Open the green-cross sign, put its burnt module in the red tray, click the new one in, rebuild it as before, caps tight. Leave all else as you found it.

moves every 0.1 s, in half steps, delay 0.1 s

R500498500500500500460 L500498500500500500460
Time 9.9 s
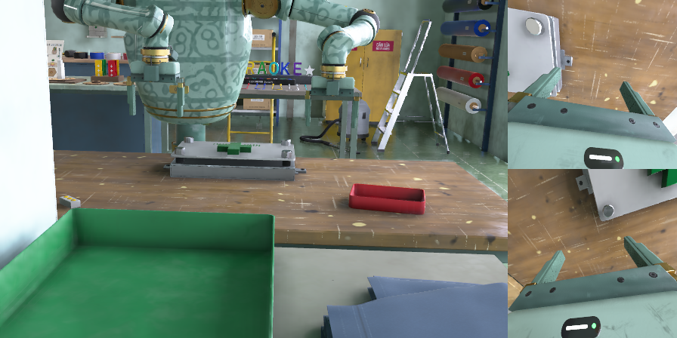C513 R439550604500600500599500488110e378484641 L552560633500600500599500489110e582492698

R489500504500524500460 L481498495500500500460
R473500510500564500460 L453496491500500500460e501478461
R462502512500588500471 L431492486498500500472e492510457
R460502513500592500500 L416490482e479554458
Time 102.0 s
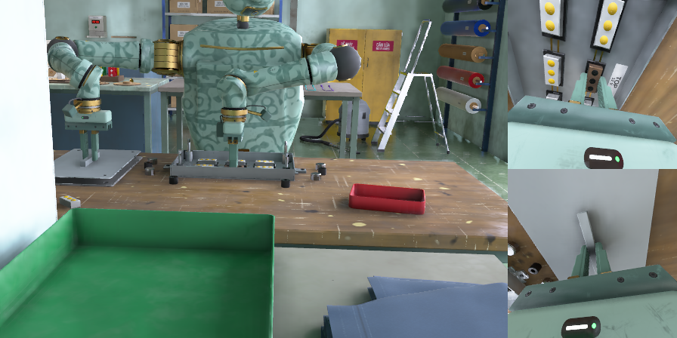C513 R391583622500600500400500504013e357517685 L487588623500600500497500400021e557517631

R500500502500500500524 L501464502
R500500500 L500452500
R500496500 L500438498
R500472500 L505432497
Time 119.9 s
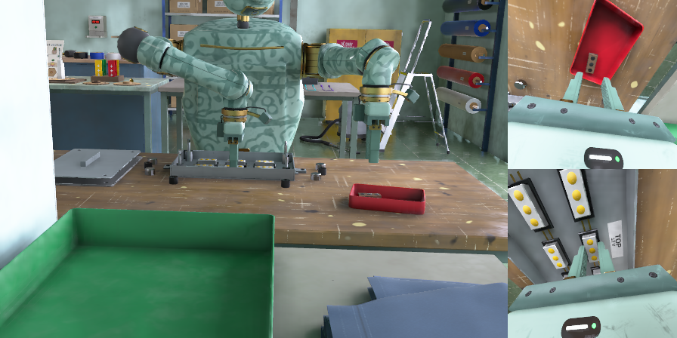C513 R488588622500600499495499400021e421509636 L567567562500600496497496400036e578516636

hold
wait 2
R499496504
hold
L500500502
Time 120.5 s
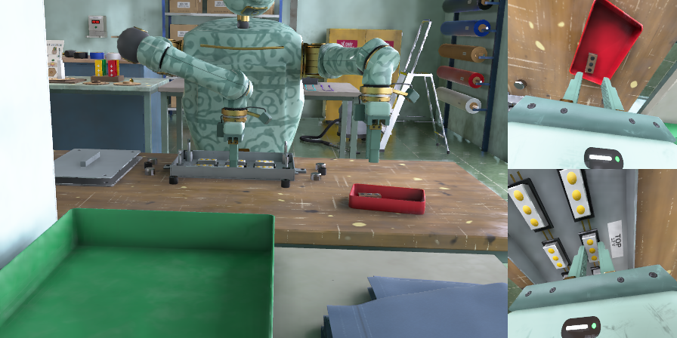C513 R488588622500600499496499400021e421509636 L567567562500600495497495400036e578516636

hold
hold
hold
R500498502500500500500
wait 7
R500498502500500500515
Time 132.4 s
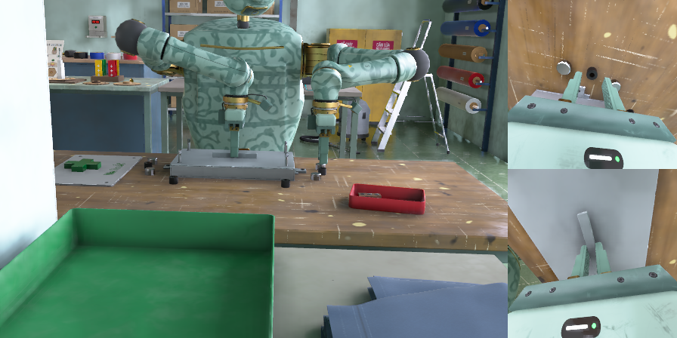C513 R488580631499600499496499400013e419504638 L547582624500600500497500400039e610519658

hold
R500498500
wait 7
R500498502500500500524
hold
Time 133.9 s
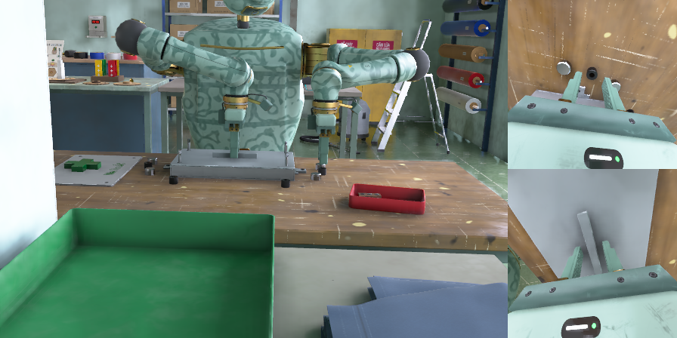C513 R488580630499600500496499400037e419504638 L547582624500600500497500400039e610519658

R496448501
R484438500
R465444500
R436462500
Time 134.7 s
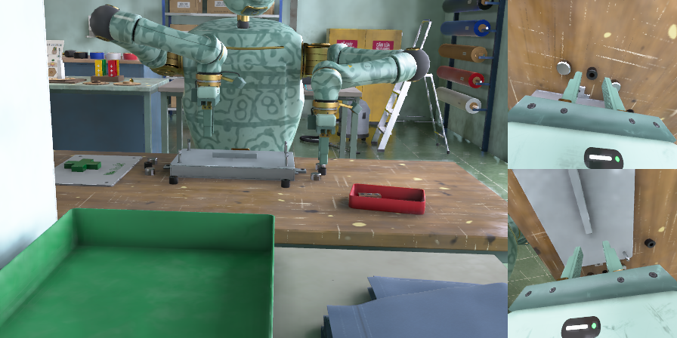C513 R467566630500600500496500400037e401495645 L547582624500600500497500400039e610519658

R382500497
R382500497500500500500
R388504496
R406518497
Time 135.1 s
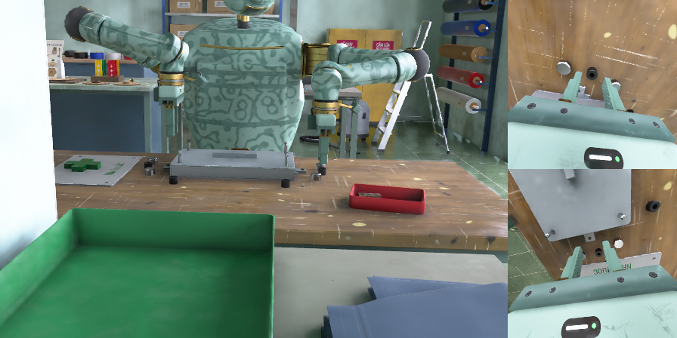C513 R443566629500600500496500400037e380496657 L547582624500600500497500400039e610519658

R428534500
R455554500
R475564500
R489556502
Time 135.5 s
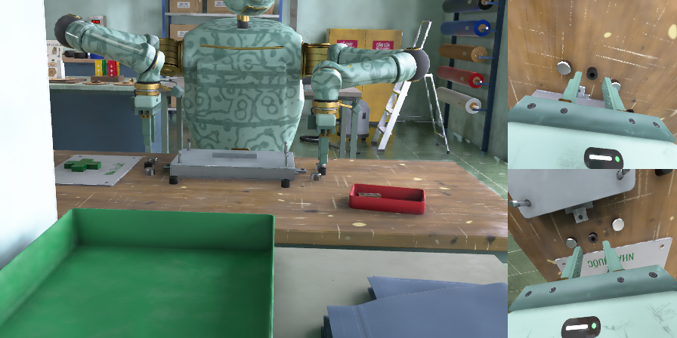C513 R429575629500600500496500400037e370501666 L547582624500600500497500400039e610519658

R498536501
R500516502
R500504500
hold
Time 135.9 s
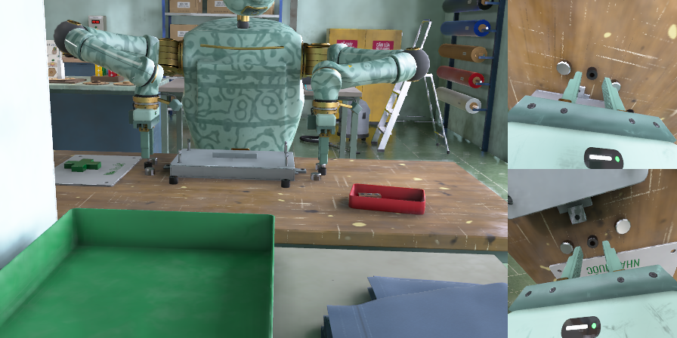C513 R428581629499600500496500400037e370505665 L547582624500600500497500400039e610519658

hold
R502516500 L500516502
R502530500 L500532502
R502536500 L500536500
R501530502e504510493 L500528500
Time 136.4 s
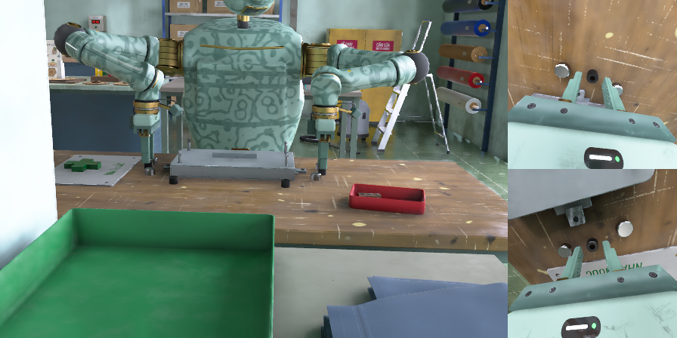C513 R429586629499600500496500400037e370507664 L547587624500600500497500400039e610520658

R500518502e503502497 L500516502
L500506502
hold
hold
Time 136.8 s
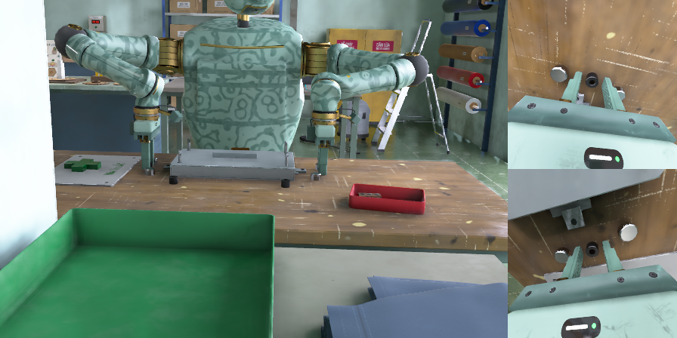C513 R429589629499600500496500400037e371508663 L547590624500600500497500400039e609522658

hold
R500498502500502498463 L502498500500500502461
hold
R500500500500500500500
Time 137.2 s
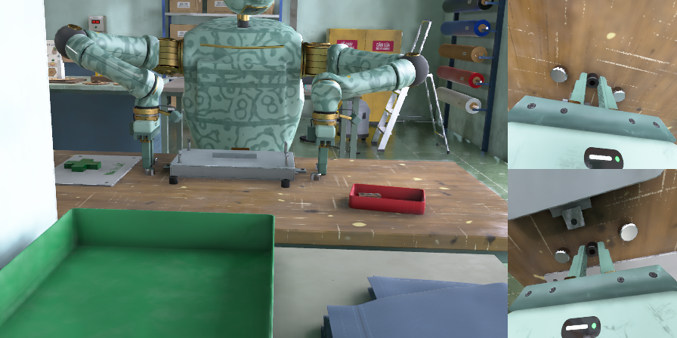C513 R429589629500600500495500400021e371508663 L547590624499600500497500400021e610522658

hold
hold
hold
R500474502 L500472500
R500446500 L500446500499500498500
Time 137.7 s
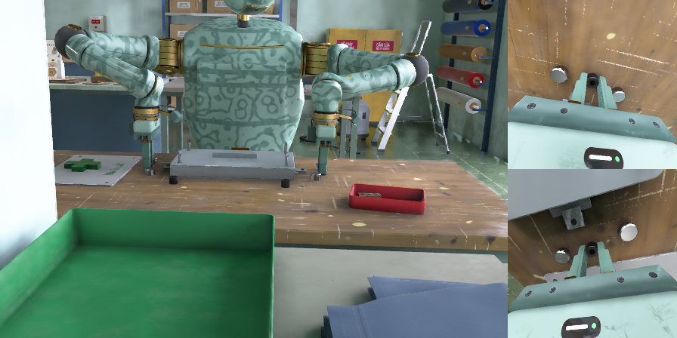C513 R429589629500600500496500400020e371508663 L547590624499600500497500400020e610522658

R501428502 L500428502
R503428505 L499428506
R510434511 L491432512
R520442519 L478442524
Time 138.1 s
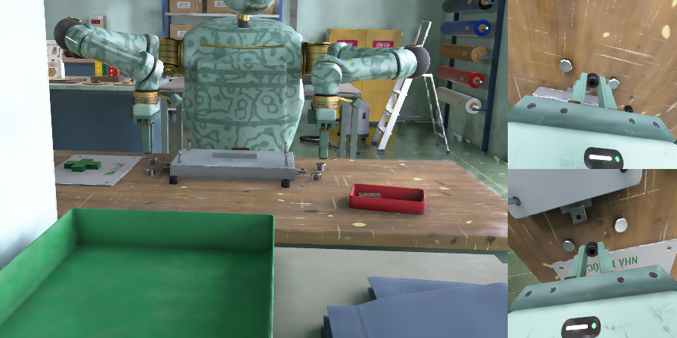C513 R429576629500600500496500400020e370503666 L547577624500600499497499400020e610516659

R539458536 L462460540
R556476552 L446478557
R569490565 L434492571
R576496571 L428498578
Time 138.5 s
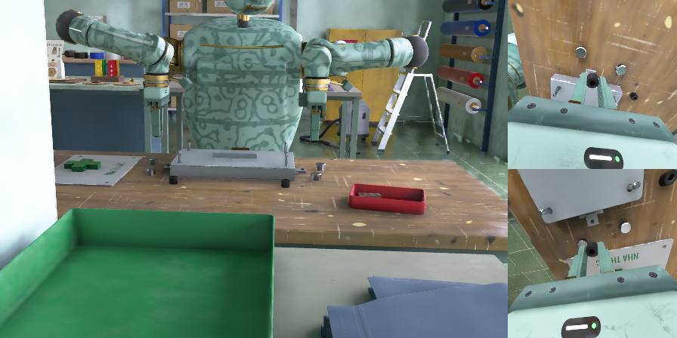C513 R437567636500600500496500400020e372498665 L539568632500600499497499400020e607510656

R572500568 L431500574
R561504557 L442504564
R540514538 L461514542501500502500
R522522521 L478522524
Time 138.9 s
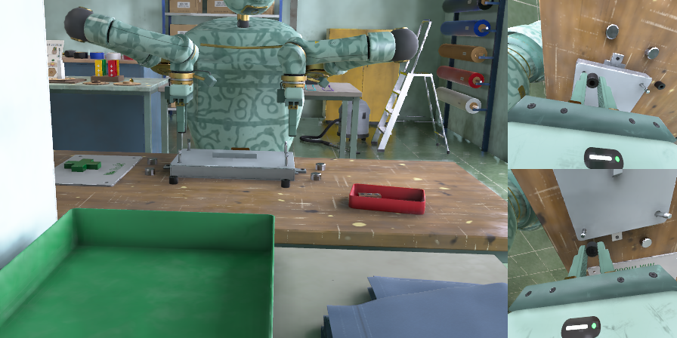C513 R451567649499600499496499400020e381497657 L526568647501600499497499400020e597505648

R510518509 L492516508
L497506503
hold
hold
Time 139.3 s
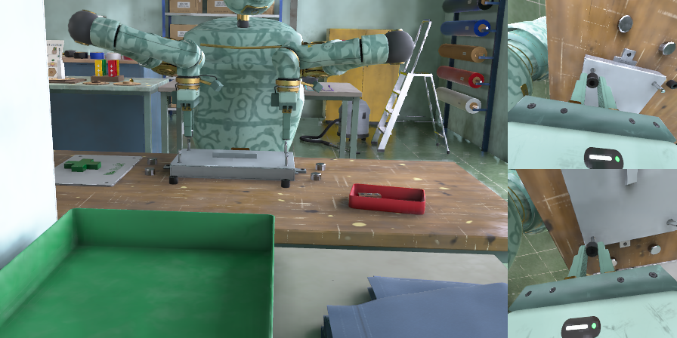C513 R454570651500600500496500400020e384498654 L523571650500600500497500400020e595507646

R498504500 L500504500
R498510501 L500510500
R500514502 L500514500
R500518502 L500518500
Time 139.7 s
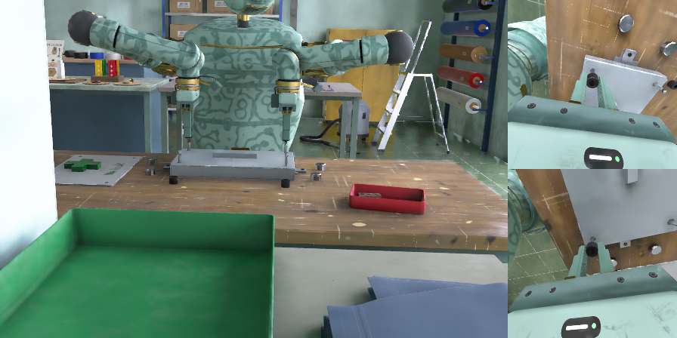C513 R454571651500600500496500400020e384499654 L523572650500600500497500400020e595508646

R500524502 L500524500
R500528502 L500528502
R500530502 L500528502
R500528502 L500526502
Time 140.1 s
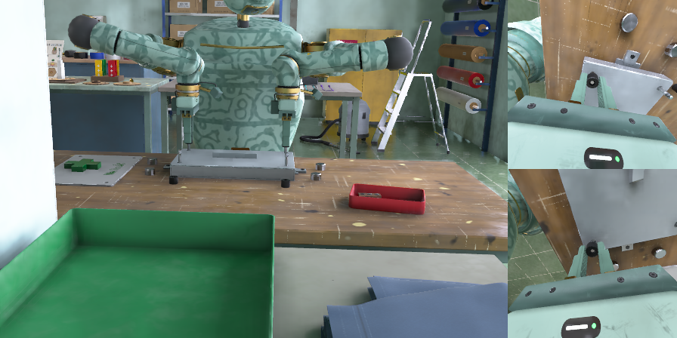C513 R454576651500600500496500400020e384502652 L523577650500600500497500400020e594511645

R500518502 L498516500
hold
L500500502
hold
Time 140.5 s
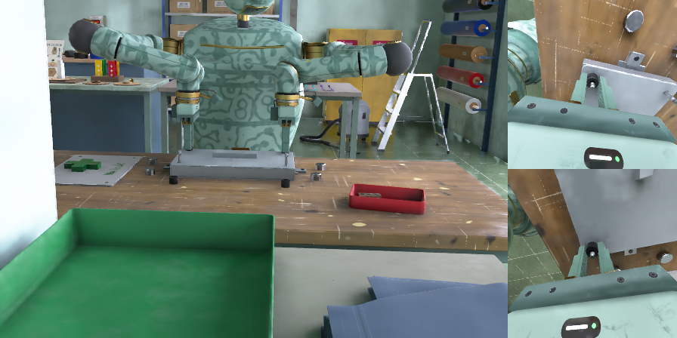C513 R454580651500600500496500400020e385504651 L523581649500600500497500400020e594514644

R500498502500500500517 L500500502500500500518
hold
hold
hold
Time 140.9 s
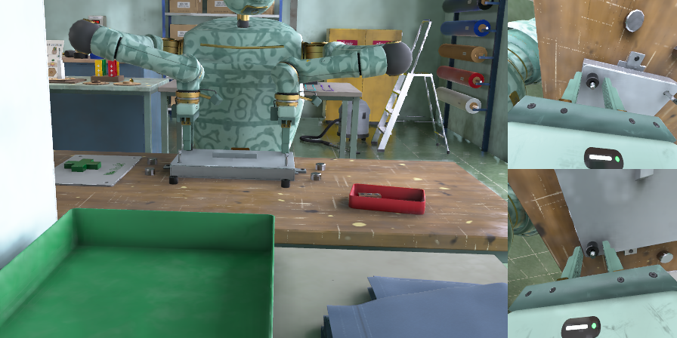C513 R454580652500600500496500400037e385504651 L523581650500600500497500400038e594514644

R500496502 L502494500
R500474500 L502474500
R500452498 L500452500
R499440494 L499440496
R499442485 L499442487
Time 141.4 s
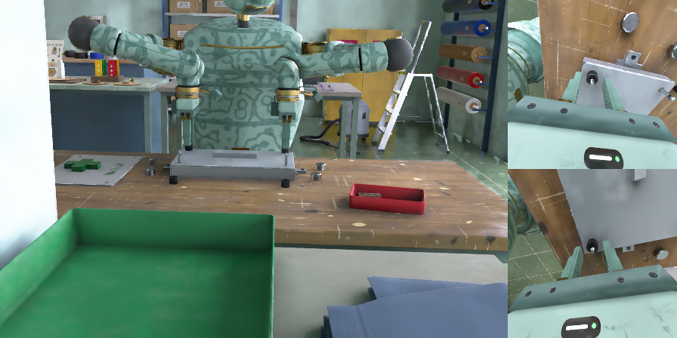C513 R454575651500600500496500400037e384501653 L523576649500600500497500400038e594510645

R499458467 L499458467
R498476446 L498476446
R496492421 L498490421
R496498401 L496496403
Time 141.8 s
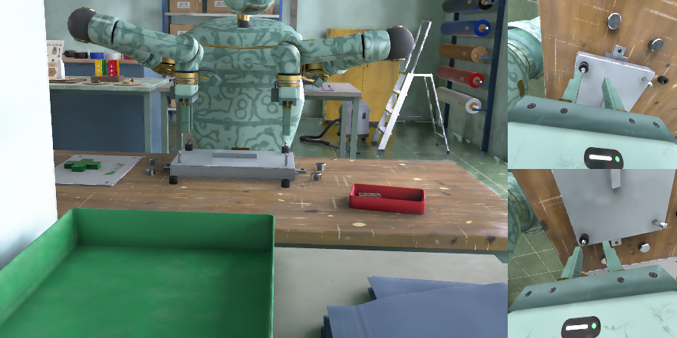C513 R454566645500600500496500400037e383497655 L523567643500600500497500400038e595505646

R496500392 L496498392
R495500390 L497500390
R495500390 L497500390
R497502390498500501500 L497500390
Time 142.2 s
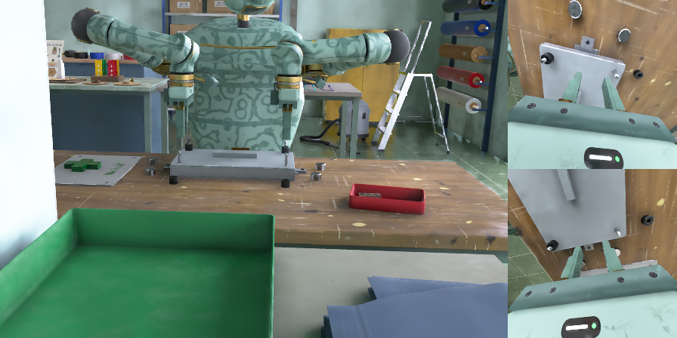C513 R453566624500600501496501400037e387498652 L522567622500600501497501400038e591507643

R496504394 L496502394
R494508400 L496506401
R496522419 L498522419
R498538440 L498538440
